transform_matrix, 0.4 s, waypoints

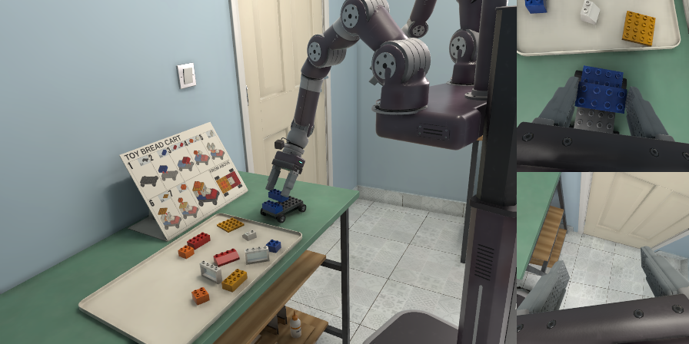R 447 -258 383, 67 14 -73, 53 -78 34, 94. L 432 280 92, -1 58 -81, 100 2 0, 62. Base. Camera -483 1069 611, 74 -58 -35, -64 -76 -9
right matrix: 0.521 0.530 0.669 0.447 0.612 -0.778 0.140 -0.258 0.595 0.336 -0.730 0.383; gripper: 0.094
left matrix: -0.017 1.000 -0.008 0.432 0.814 0.019 0.580 0.280 0.580 0.004 -0.814 0.092; gripper: 0.062
base: 0.000 0.000 0.000

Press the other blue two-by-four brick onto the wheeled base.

right matrix: 0.521 0.530 0.669 0.448 0.612 -0.779 0.141 -0.258 0.595 0.335 -0.730 0.383
left matrix: -0.017 1.000 -0.009 0.431 0.814 0.019 0.581 0.277 0.581 0.003 -0.814 0.082; gripper: 0.052
